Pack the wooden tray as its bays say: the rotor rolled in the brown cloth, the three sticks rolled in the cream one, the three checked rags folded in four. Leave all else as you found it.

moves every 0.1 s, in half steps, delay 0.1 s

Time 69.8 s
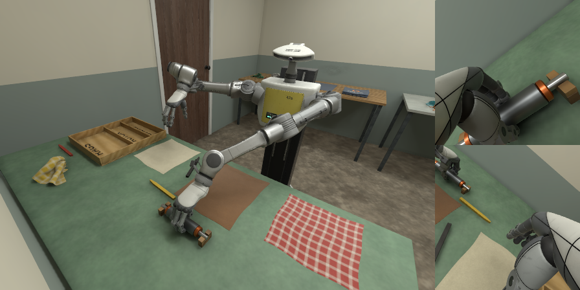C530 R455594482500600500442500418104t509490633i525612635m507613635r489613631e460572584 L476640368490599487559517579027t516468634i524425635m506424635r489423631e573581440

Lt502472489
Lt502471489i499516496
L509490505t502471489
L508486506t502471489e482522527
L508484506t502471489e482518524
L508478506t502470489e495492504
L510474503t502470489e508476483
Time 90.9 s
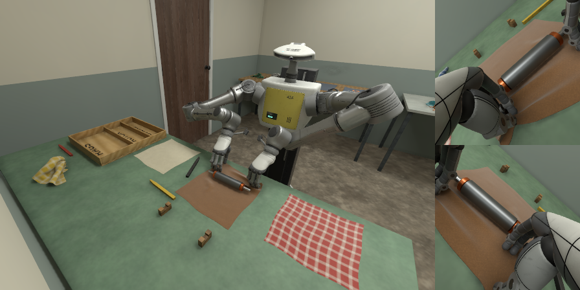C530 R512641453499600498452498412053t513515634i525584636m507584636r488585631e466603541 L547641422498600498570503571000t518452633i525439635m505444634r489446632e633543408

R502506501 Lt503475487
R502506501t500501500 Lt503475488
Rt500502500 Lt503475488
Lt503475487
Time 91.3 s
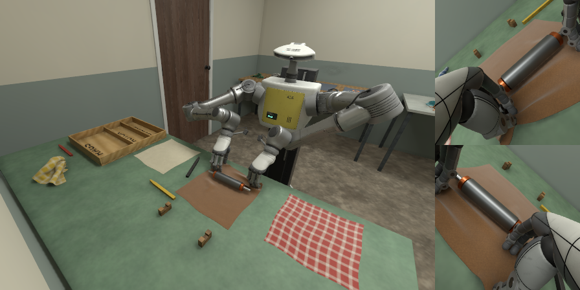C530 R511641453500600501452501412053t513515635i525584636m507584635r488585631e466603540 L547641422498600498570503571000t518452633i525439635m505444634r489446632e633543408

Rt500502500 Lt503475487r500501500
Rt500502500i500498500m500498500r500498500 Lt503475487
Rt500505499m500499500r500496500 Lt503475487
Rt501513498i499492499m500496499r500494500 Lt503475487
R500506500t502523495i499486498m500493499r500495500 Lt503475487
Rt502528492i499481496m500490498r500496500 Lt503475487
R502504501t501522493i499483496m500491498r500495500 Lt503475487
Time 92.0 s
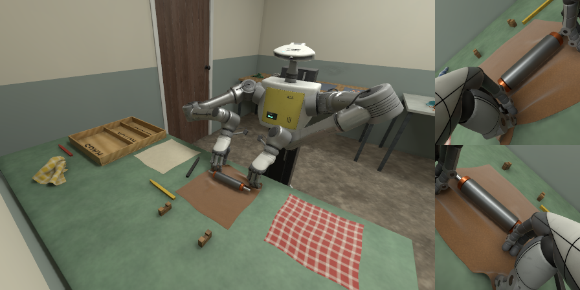C530 R511641453500600501452501412034t515529632i525580635m507580634r488579631e466603540 L547641422498600498570503571000t518452633i525439635m505444634r489446632e633543408

R502502501t499509498i499489498m500493499r500494500 Lt503475487
R500500500t497497503i500498501m500496501r500493500 Lt503475487
R500500500t497492504i500501502r500494500 Lt503475487
Rt497492503m500498501r500495500 Lt503475487
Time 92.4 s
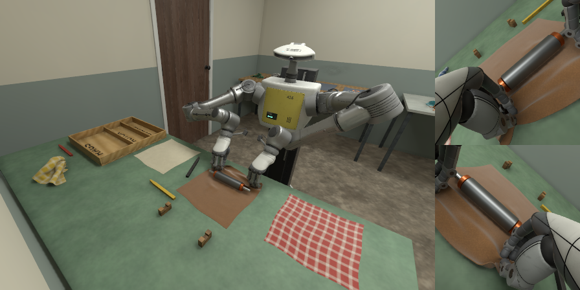C530 R511642452501600501452501412005t518547628i524565633m507572633r488572631e466603540 L547641422498600498570503571000t518452633i525439635m505444634r489446632e633543408

Rt498494502r500496500 Lt503475487
R500502500t498494502i501503501m500499501r501500500 Lt503475487
Rt498491502i501507501m500502501r500505500 Lt503475487
Rt498489502i501509502m500504501r500508500 Lt503475487
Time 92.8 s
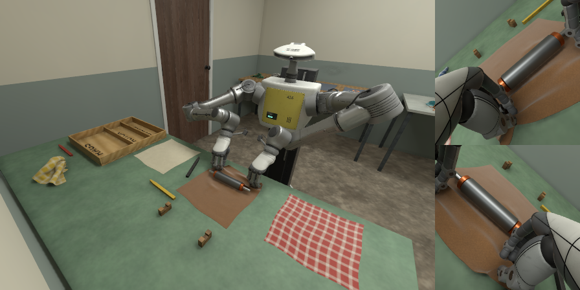C530 R511641452501600501452501412014t517538632i524566634m507571634r489567631e466603540 L547641422498600498570503571000t518452633i525439635m505444634r489446632e633543408

Rt498491502i501508502 Lt503475487
Rt499492501i500507501m500504501 Lt503475487
R500504500t499496501i500505501m499501501r500499500 Lt503475487
Rm499500501 Lt503475487
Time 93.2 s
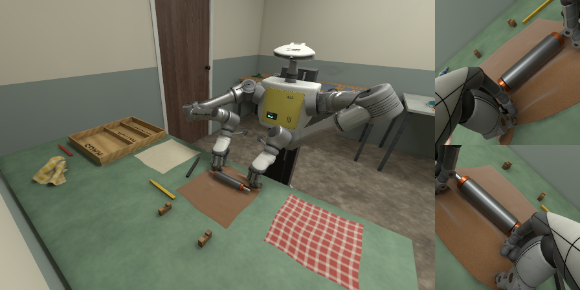C530 R511641452501600501452502412028t515528634i525571635m507574635r489575632e466603540 L547641422498600498570503571000t518452633i525439635m505444634r489446632e633543408

R500504500t500505499i500500501r500497500 Lt503475487
R500504500t501516496i500494499m500497499r500496500 Lt503475487
R498506499t503527492i499488497m500494498 Lt503475487
Rt503527490i499485495m500492497r500497500 Lt503475487
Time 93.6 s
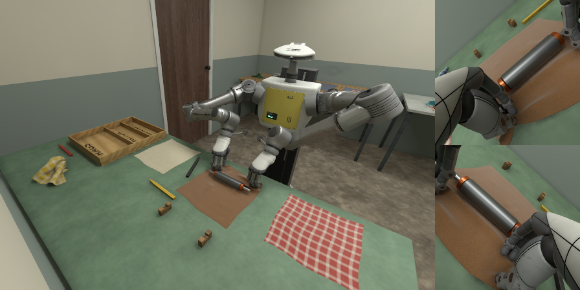C530 R511641452501600501452501412023t516533633i524571635m506573635r489571632e466603540 L547641422498600498570503571000t518452633i525439635m505444634r489446632e633543408

R500502500t501518492i499489496r500497500 Lt503475487
R501500498t500512495i499491497m500495499r500497500 Lt503475487
Rt500512495i499490497r500497500 Lt503475487
Rt500513495i499489497m500496500 Lt503475487
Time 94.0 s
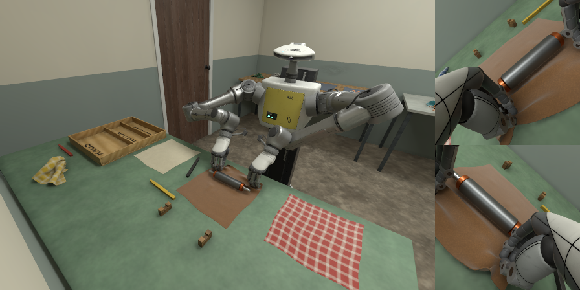C530 R510642451501600502452502412000t519549628i524564633m506566633r489567632e467603539 L547641422498600498570503571000t518452633i525439635m505444634r489446632e633543408

R500502500t500514494i499488496m500495499r500497500 Lt503475487
R498502499t500514494i499487496m500495499r500497500 Lt503475487
R500502497t501515493m500495498r500497500 Lt503475487
Rt501516493i498487495m500495498 Lt503475487
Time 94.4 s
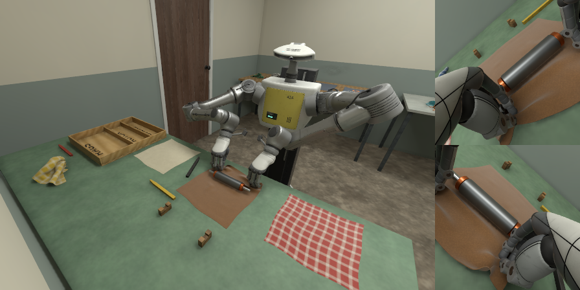C530 R510641451501600501452502412000t519549629i525563634m506564633r489563632e467603539 L547641422498600498570503571000t518452633i525439635m505444634r489446632e633543408

Rt501516493i498487495m500495499r500498500 Lt503475487
Rt501516493 Lt503475487
Rt501517492i498486495m500495498 Lt503475487
Rt501517492i497485495m500495498r500499500 Lt503475487
R500504500t501517492 Lt503475487
Rt501518491m500495498r500499500 Lt503475487
Rt501519491i498485494m500495498r500499500 Lt503475487
R499504502t501519491r500499500 Lt503475487
Rt501519491m499495498 Lt503475487
Rt501519491r500499500 Lt503475487
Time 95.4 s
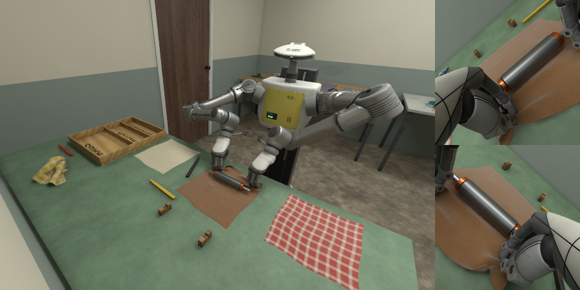C530 R510641450501600501452502412000t519549631i525562635m507561633r489560632e467603539 L547641422498600498570503571000t518452633i525439635m505444634r489446632e633543408

Rt501519491i498484494 Lt503475487
Rt501519491m500494498 Lt503475487
Rt502520491 Lt503475487
Rt502520491r500499500 Lt503475487
Rt502521490i496484494m500494498 Lt503475487
Rt502520490m500493498r500498500 Lt503475487
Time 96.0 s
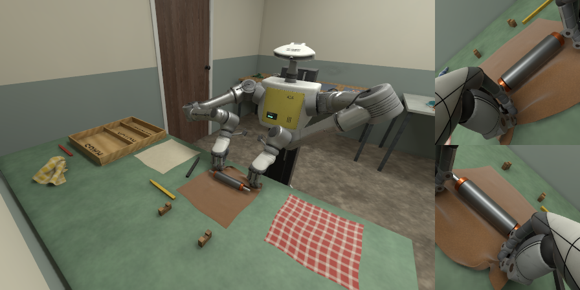C530 R510641450501600501452502412000t519551631i526561635m506560634r489558632e467603539 L547641422498600498570503571000t518452633i525439635m505444634r489446632e633543408

Rt501517491i497486494 Lt503475487
Rt501517491i498485493 Lt503475487
Rt501517491i498484493r500499500 Lt503475487
Rt501517491 Lt503475487
Rt501517491 Lt503475487
Rt501517491m499495498 Lt503475487
Rt501517491 Lt503475487
R502502501t501517491 Lt503475487
R502498501500500500500t501517491 L500496500501500498500t503475487
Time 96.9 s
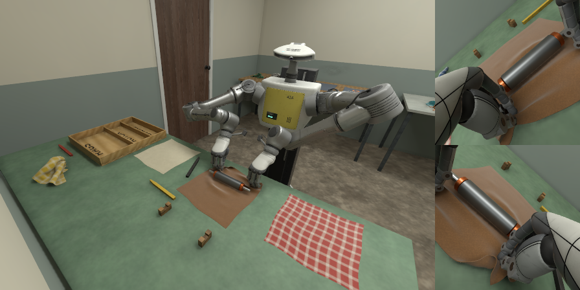C530 R510641450501600501452501412000t519554630i526560635m506557634r489556632e467603539 L547641422498600498570503571000t518452633i525439635m505444634r489446632e633543408

R503494500499500502500t501517491 L500492500t503475487
R503490500t501517491 L500488500501500498500t503475487
R503486500t501517491i496483493e501502496 L499486502502500497500t503475487
R500482500t501517492r500499500 L499484502502500497500t503475487
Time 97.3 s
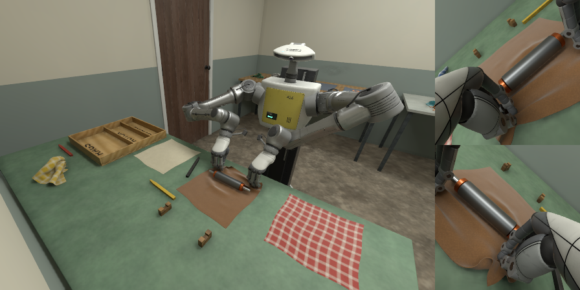C530 R510640450500600501452501412000t520555630i526561635m506555633r489556632e467602539 L547640422499600499570501571000t518452633i525439635m505444634r489446632e634542408

R500480497501500498500t501517492 L497482500502500497500t503475487
R499478494504500498500t498490505i500496500m501502503r500496500 L497478498502500497500t503475487
R499476494504500498500t498492505i500494500m501500503r500496500 L495476496504500495500t503475487
R498476493504500498500t499495503i499492499m501499502 L494474495504500495500t503475487e493470512
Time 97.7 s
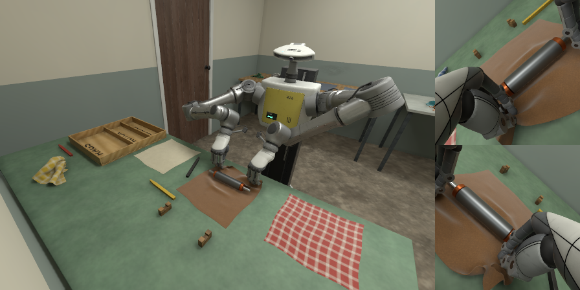C530 R510637449501600502452502412000t519554631i526562636m506555633r489554632e467601537 L546637422502600501570498571000t518452633i525439635m505444634r489446632e633538410

R498480496504500498500t500498502i499492499r500501500 L495480496t503475487e494476511
Rt500499500i498493498r500504500 L498490499501500498500t503475487
R503496500t499497500i498495498m500501500 Lt503475487
Rt499496500r500502500 L502498501t503475487
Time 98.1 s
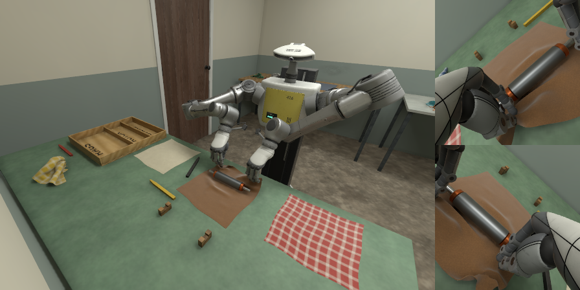C530 R509633448502600505452505412000t518550634i526559637m507553635r489553632e466598535 L545633421504600504570495571000t518452633i525439635m505444634r489446632e633533412

Rt500506498i498490497m500499499 Lt503475487
Rt502519491i496483493m499495497 Lt503475487
Rt501516493i497485494m500496498 Lt503475487
Rt501510496i498488495m500498499 Lt503475487
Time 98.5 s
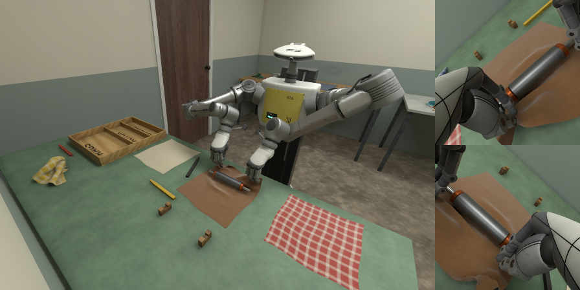C530 R510633448502600505452505412000t519551633i525559637m506552634r489555632e467598535 L545633421504600504570494571000t518452633i525439635m505444634r489446632e633533412

Rt501515494i497485494m500497499 Lt503475487
Rt501513494m500498498 Lt503475487
Rt501510496i496488496m500498499 Lt503475487
Rt500509496m500499499 Lt503475487
Rt501512495i496486495m500498499 Lt503475487
Rt500509496i497488495m500499499 Lt503475487
Rt500509496 Lt503475487
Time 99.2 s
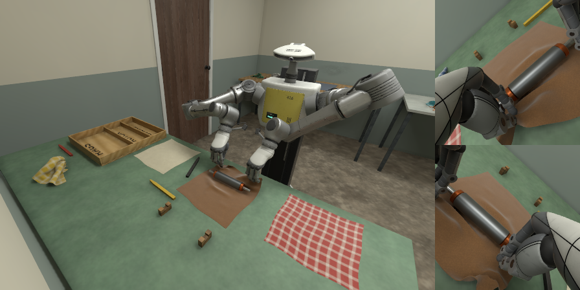C530 R510633448502600505452505412000t519551633i526559637m506552634r489555632e467598535 L545633421504600504570494571000t518452633i525439635m505444634r489446632e633533412

Rt501511496i497487495m500498499 Lt503475487
Rt502518492i496483493m499496498 Lt503475487
Rt501518492 Lt503475487
Rt501511495i497486495m500498499 Lt503475487
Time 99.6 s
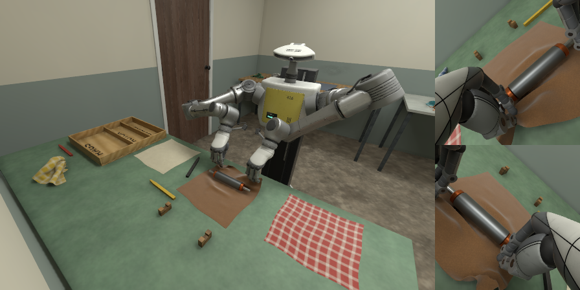C530 R510633448502600505452505412000t519552633i525559637m506552634r489555632e467598535 L545633421504600504570494571000t518452633i525439635m505444634r489446632e633533412

Rt501511495 Lt503475487
Rt501511495 Lt503475487
Rt501511495 Lt503475487
Rt501512495 Lt503475487
Rt501513495i497486494 Lt503475487
Rt501513495 Lt503475487
Rt501511495i497487495 Lt503475487
Rt500510496i497488495 Lt503475487
Rt500510496i497487495 Lt503475487
Rt501512495i496486495 Lt503475487
Rt501512495 Lt503475487
Rt500510496i496488495 Lt503475487
Rt500508497i497488496m500499500 Lt503475487
Rt500508497 Lt503475487
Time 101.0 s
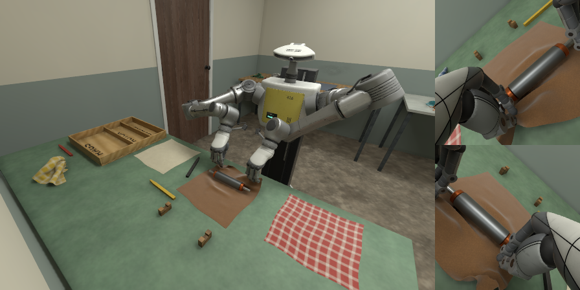C530 R510633448502600505452505412000t519552633i526559637m506552634r489555632e467598535 L545633421504600504570494571000t518452633i525439635m505444634r489446632e633533412

Rt500507497 Lt503475487
Rt500503499i498491497m500501500 Lt503475487
Rt500502499i498492497 Lt503475487
Rt500504499 Lt503475487
Rt500508497i497490496m500499499 Lt503475487
Rt501510496i497488495 Lt503475487
Rt500509496 Lt503475487
Rt501511495i497487495m500498499 Lt503475487
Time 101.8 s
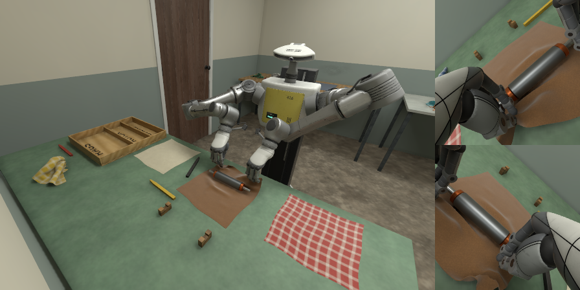C530 R510633448502600505452505412000t519552633i527558636m506552634r489555632e467598535 L545633421504600504570494571000t518452633i525439635m505444634r489446632e633533412

Rt501514494i496486495m500497499 Lt503475487
Rt501516493i495485494m500497498 Lt503475487
Rt501512495i496486495m500498499 Lt503475487
Rt500509496i497487495m500499499 Lt503475487
Rt500510496 Lt503475487
Rt500510496 Lt503475487
Rt501512495i496486495m499498499 Lt503475487
Rt501512495 Lt503475487
Rt501512495m500498499 Lt503475487
Rt501511496i497487495 Lt503475487
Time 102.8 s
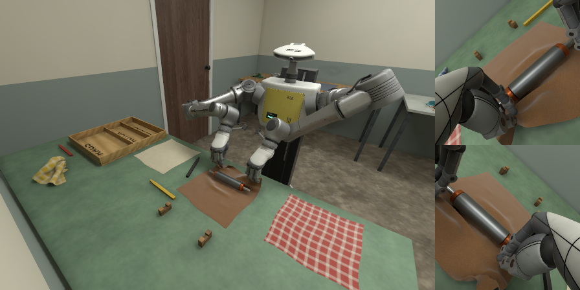C530 R510633448502600505452505412000t519551633i525559637m506551633r489555632e467598535 L545633421504600504570494571000t518452633i525439635m505444634r489446632e633533412

Rt500510496m500499500 Lt503475487
Rt500507497i498489496m500500501 Lt503475487
Rt500507497m500500501 Lt503475487
Rt500505498i498490496m500501500 Lt503475487
Rt500505498m500500499 Lt503475487
R500500503t500503499i497493497m500502500r500501500 Lt503475487
R502500504t499499500i498495498m500502501 Lt503475487
R504502505497500500500t498492501i499500499m500507501r500504500 Lt503475487
Rt499494501i499497499m500504501r500501500 Lt503475487
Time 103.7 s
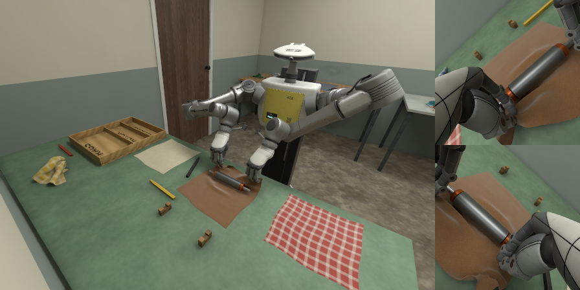C530 R510633449502600505452505412000t519551633i526559637m506552634r489556632e466598535 L545633421504600504570494571000t518452633i525439635m505444634r489446632e633533412

R502502504499500502500t498491502i499500499m501507502r500503500 Lt503475487
R502500504499502502500t499496501i499500499m500503501r500501500 Lt503475487
R504500505t499494500i500504499m500505500r500505500 Lt503475487
R504500505496500502500t500499500i500501500m500501500r500501500 Lt503475487
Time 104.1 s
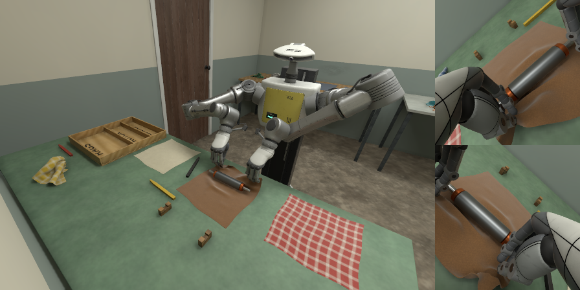C530 R510634449502600503452504413000t517542634i525558635m506559636r489559632e466599536 L545633421504600504570494571000t518452633i525439635m505444634r489446632e633533412

R504502505t499497500i500504501m500503500r500503500 Lt503475487
R504502505i500502500 Lt503475487
R504502505499500502500t499495500i500505500m500505500r500505500 Lt503475487
Rt500499500i500501500m500501500r500501500 Lt503475487
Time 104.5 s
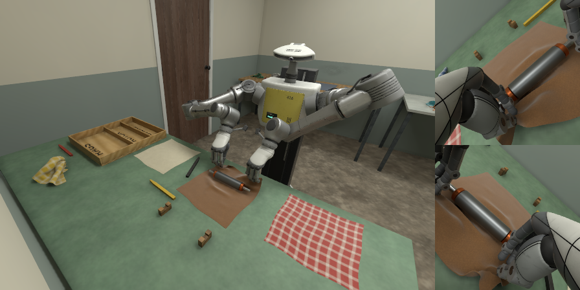C530 R510635450501600501452502412007t517539634i525562635m506562635r489563631e466599537 L545633421504600504570494571000t518452633i525439635m505444634r489446632e633533412

R502502504499500502500t500497500i500503500m500503500r500503500 Lt503475487
R504502505t499495500i500505500m500505500r500505500 Lt503475487
Rt499491500i500509500m500509500r500509500 Lt503475487
Rt498490500i500510500m500510500r500510500 Lt503475487
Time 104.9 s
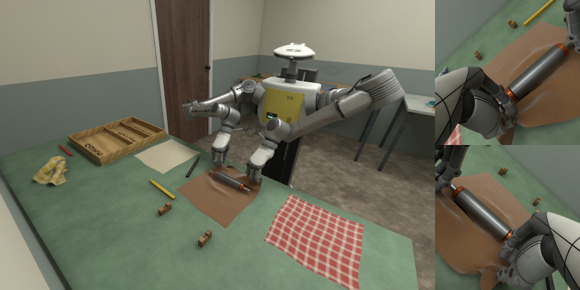C530 R510635451500600501452500412015t516535634i525566635m506567635r489567631e466600538 L545633421504600504570494571000t518452633i525439635m505444634r489446632e633533412

Rt498490500i500510500m500510500r500510500 Lt503475487
Rm500506500 Lt503475487
Lt503475487
Lt503475487
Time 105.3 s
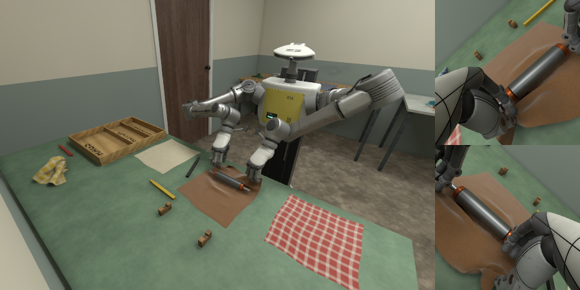C530 R511635451500600501452500412039t514523634i525578635m506579635r489579632e466600538 L545633421504600504570494571000t518452633i525439635m505444634r489446632e633533412

R503506502 Lt503475487
R503516502 Lt503475487
R503520502 Lt503475487
R503516502 Lt503475487
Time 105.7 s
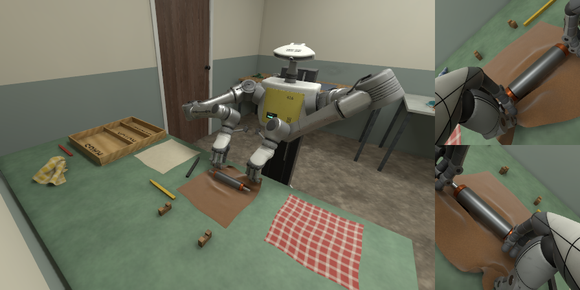C530 R511637451500600501452501412041t514522634i525579635m506579635r489580632e466601538 L545633421504600504570494571000t518452633i525439635m505444634r489446632e633533412

R502512501 Lt503475487
R502510501 Lt503475487
R502508501501500498500 Lt503475487
R502506501 Lt503475487
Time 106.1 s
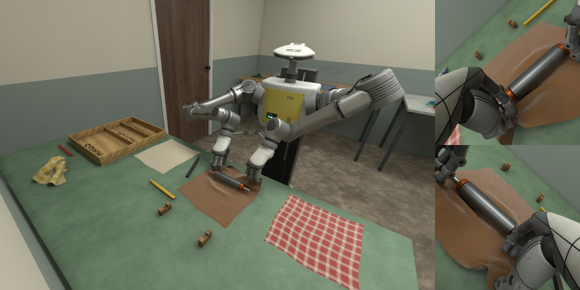C530 R511640451500600501452501412041t514522634i525579635m506579635r489580632e467602539 L545633421504600504570494571000t518452633i525439635m505444634r489446632e633533412

Lt503475487
Lt503475487
Lt503475487
Lt503475487
Rt500502499r500499500 Lt503475487
Rt500504499r500496500 Lt503475487
Rt501508499i500497500m500499500r500494500 Lt503475487
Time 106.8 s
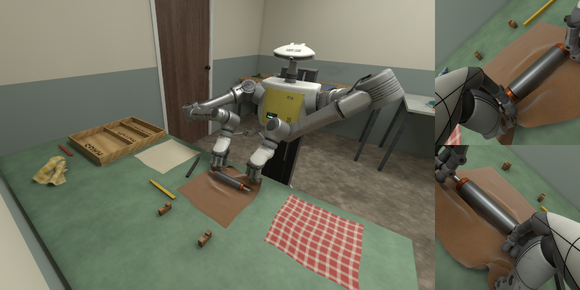C530 R511641451501600501452501412039t514523634i525579635m506579635r489579632e467603539 L545633421504600504570494571000t518452633i525439635m505444634r489446632e632533412

Rt501512498i500494499m500497499 Lt503475487
Rt501516497i499491499m500496499 Lt503475487
Rt501517496i499490498m500494499r500498500 Lt503475487
R502500501t500513496i499491498m500494499r500498500 Lt503475487
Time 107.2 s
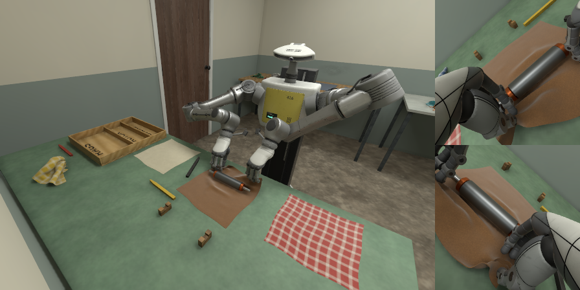C530 R511641451501600501452501412020t517538632i524574635m506575634r489574632e467603539 L545633421504600504570494571000t518452633i525439635m505444634r489446632e632533412

Rt499506499r500496500 Lt503475487
R500498500t498498501i500499500m500497500r500496500 Lt503475487
Rt498494503i501501502m500499501r500496500 Lt503475487
Rt498493502i501502501r500497500 Lt503475487
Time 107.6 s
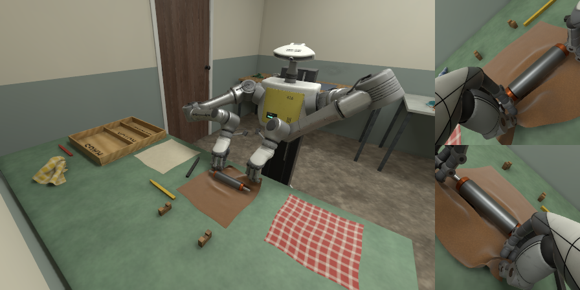C530 R511641451501600501452501412007t518545630i524567633m506570634r489569632e467603539 L545633421504600504570494571000t518452633i525439635m505444634r489446632e633533412

Rt498495502i500501501 Lt503475487
R500500500t499497501m500499500r500498500 Lt503475487
Rt499499501 Lt503475487
R500500500t500505499i500498500m500498500 Lt503475487
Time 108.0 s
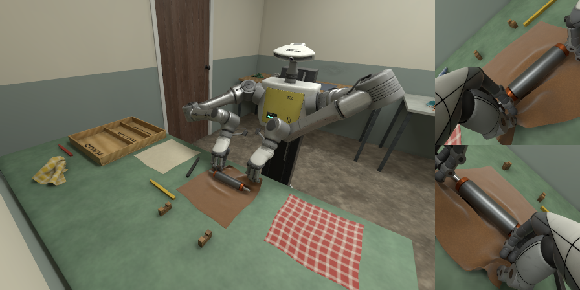C530 R511641450501600501452501412013t517538633i524567634m506569634r489566632e467603539 L545633421504600504570494571000t518452633i525439635m505444634r489446632e633533412

Rt501511497i500495499m500496500r500499500 Lt503475487
R500500500t501519493i499490497m500494498r500498500 Lt503475487
Rt501517493i499490497m500494498r500498500 Lt503475487
Rt500514494i499491497m500494498r500498500 Lt503475487
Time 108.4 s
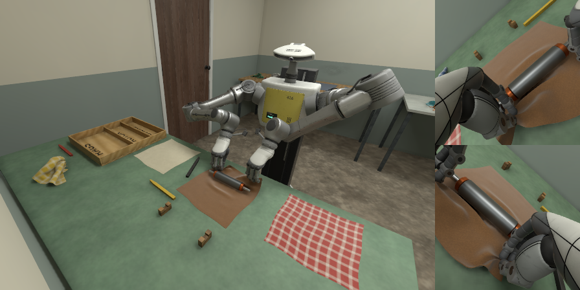C530 R510641450501600501452501412000t518548630i524562633m506566634r489565632e467603539 L545633421504600504570494571000t518452633i525439635m505444634r489446632e633533412

Rt501515493i499490496m500494498r500498500 Lt503475487
R501498498t501517492i499489496m500493498 Lt503475487
Rt501518492i499488496m500492498r500498500 Lt503475487
Rt501518491 Lt503475487
Rt501519491i498487495m499492497r500498500 Lt503475487
R500500500t501520491i498487495m499491497 Lt503475487
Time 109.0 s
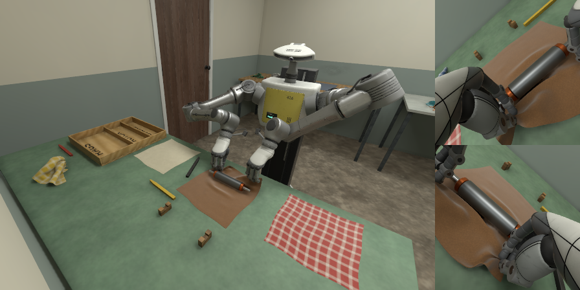C530 R510641450501600501452501412000t518548631i525562634m507565635r489561632e467603538 L545633421504600504570494571000t518452633i525439635m505444634r489446632e632533412

Rt502520491 Lt503475487
Rt502520491i498486495r500499500 Lt503475487
Rt502521490 Lt503475487
Rt502521490i498485494m500491496r500499500 Lt503475487
Rt502521490m500490496r500499500 Lt503475487
Rt502521490 Lt503475487
Rt502521490r500499500 Lt503475487
Rt502521490 Lt503475487
Rt502521490 Lt503475487
Rt502521489 Lt503475487
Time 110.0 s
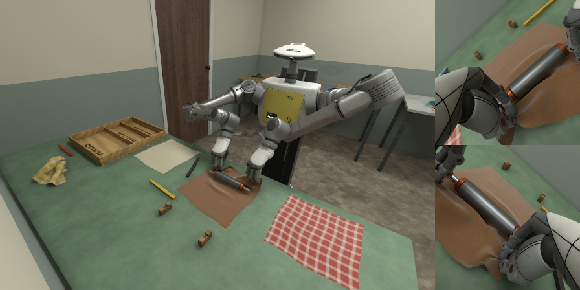C530 R510641450501600501452501412000t518548631i525562635m506564635r489558632e467603538 L545633421504600504570494571000t518452633i525439635m505444634r489446632e632533412

Rt502521489 Lt503475487
Rt502521490 Lt503475487
R502498501t502521490 Lt503475487
R502496501t502521490 Lt503475487
R502492501t502521490 Lt503475487
R502488501t502521490i497485494e502502497 Lt503475487
R500486500t502521490 Lt503475487
R501484498501500498500t502521490 Lt503475487
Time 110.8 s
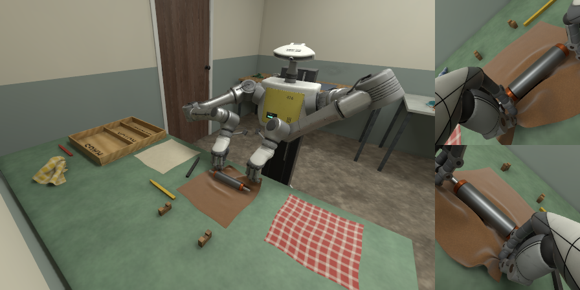C530 R510640450501600501452502412000t518549632i524562635m506564635r489558632e467602538 L545633421504600504570494571000t518452633i525439635m505444634r489446632e633533412

R500482497504500498500t502521489i498484493r500499500 Lt503475487
R498478496t502521489m500491496 Lt503475487
R498476493503500500500t502521489 Lt503475487
R498474493503500500500t502521489 Lt503475487
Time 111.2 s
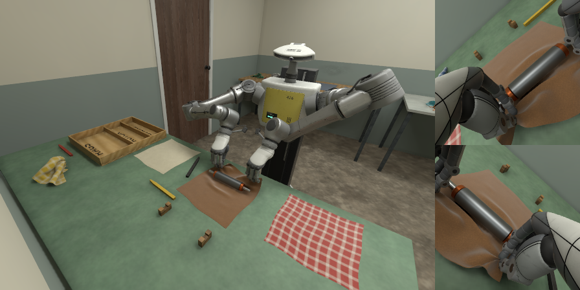C530 R510636449502600503452504413000t519549632i524562635m506562635r489557632e467600537 L545633421504600504570494571000t518452633i525439635m505444634r489446632e632533412

R498480496501500498500t502521489 Lt503475487
Rt502521489 Lt503475487
Rt502521489 Lt503475487
Rt502521489 Lt503475487
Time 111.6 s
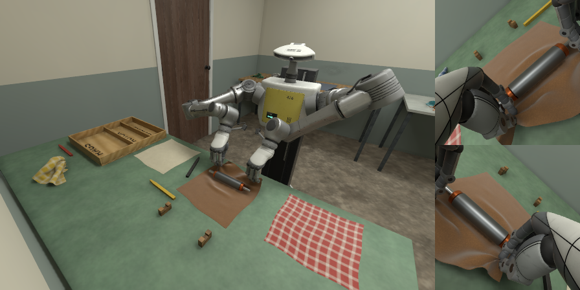C530 R509633448503600504452505413000t519549631i524562635m506562635r489557632e466598535 L545633421504600504570494571000t518452633i525439635m505444634r489446632e632533412

Rt502521489 Lt503475487
Rt502521489 Lt503475487
R496494499504500498500t502521489 L499492494502500497500t503475487
R488486496508500496500t502521489 L497482488506500495500t503475487
R483482492511500496500t502521489 L495480484508500493500t503475487
R485484491512500494500t502521489 L495480481509500492500t503475487
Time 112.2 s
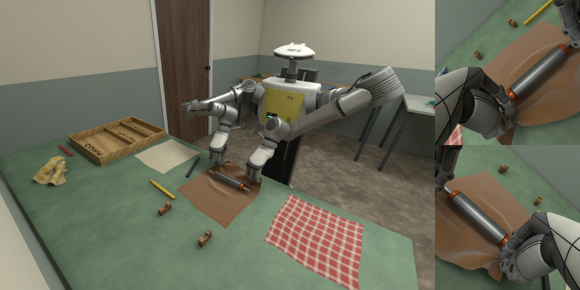C530 R508632447504600507452508413000t519549631i524562635m506562635r489557632e466597535 L545632420506600506570491571000t518452633i525439635m505444634r489447632e632531413

R486488489510500493500t502521489 L492484481509500492500t503475487
R486490489510500493500t502521489 L491486483507500490500t503475487
R485492486510500493500t502521489 L489492481509500489500t503475487e469480517
R485494486512500494500t502521489 L487494480510500490500t503475487e467484517
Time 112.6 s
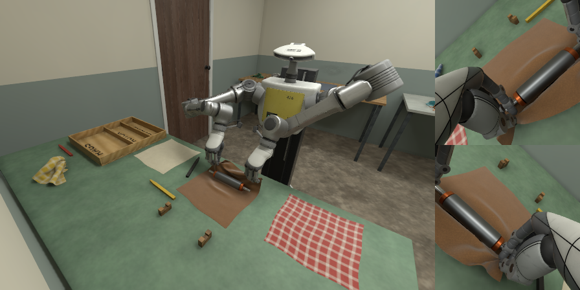C530 R504629445509598516452518414000t519549631i524562635m506562635r489557632e467594532 L543629416512598513569482570000t518452633i525439635m505444634r489447632e630526415

R484496485512500494500t502522489 L484494478510500490500t503475487
R485496483512500494500t502522489 L484494478509500489500t503475487
R486496482512500494500t502522489 L484494478509500489500t503475487
R486498482512500494500t502522489 L486496479510500490500t503475488m501507497e466512504
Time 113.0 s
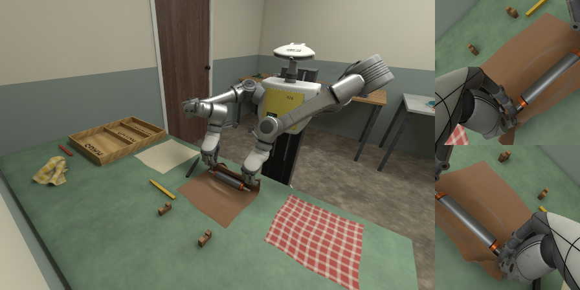C530 R501629442514596525454528416000t519549632i524562635m506562635r489557632e468593527 L540628411520596520568471568000t518452633i525439635m505444634r489447632e624524418

R486498482513500493500t502522489 L487498477510500490500t503475488
R486498482513500493500t502522489 L485500481509500489500t503475487
R486500482513500493500t502522489 L485500481510500487500t503474487i497518493
R486500482513500493500t502522489 L485502481511500489500t503474487
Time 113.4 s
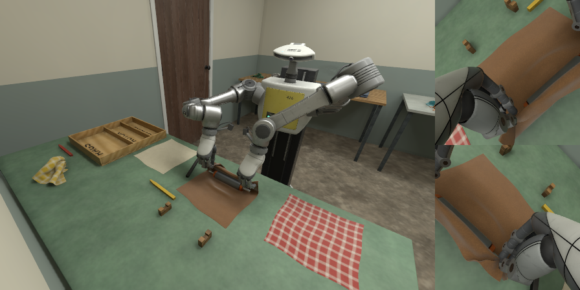C530 R498629438519592534456539419000t519549632i524562635m506561635r489557632e471591522 L537627407527592528565461565000t518452633i525439635m507444635r489447632e618527419

R487502480513500493500t502522489 L486504479511500489500t503474487m499508496
R486504482515500494500t502522489 L486506479511500489500t503474487
R486504482515500494500t502522489 L485506481510500487500t503474487r500501500
R486504482513500493500t502522489 L486508482510500487500t503474487e452544506
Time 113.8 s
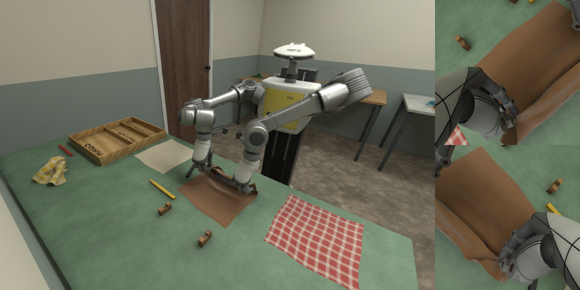C530 R495629434524586544459551424000t519549632i524562635m506561635r489557632e474589515 L534628402535586536561450561000t518452633i527440635m506444635r489447632e612535417

R493502490508500496500t502522489 L491504488508500493500t503474487
R500500497t502522489 Lt503474487
Rt502522489 Lt503474487
Rt502522489 Lt503474487
